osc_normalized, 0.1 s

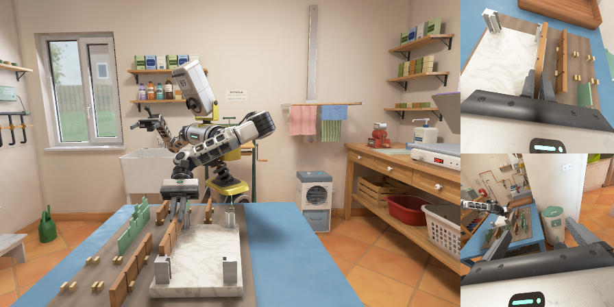R 327 -182 322, 57 81 -17, 82 -57 0, 110. L 405 549 106, 40 68 -61, 86 -51 0, 11. Base. Camera 611 1203 403, -50 -85 -17, -86 51 -2

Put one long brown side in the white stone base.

[0.000, 0.000, 0.000, 0.000, 0.000, 0.000, -1.00, 0.000, -0.001, -0.013, 0.000, 0.000, 0.000, 1.00, 0.000, 0.000, 0.000]
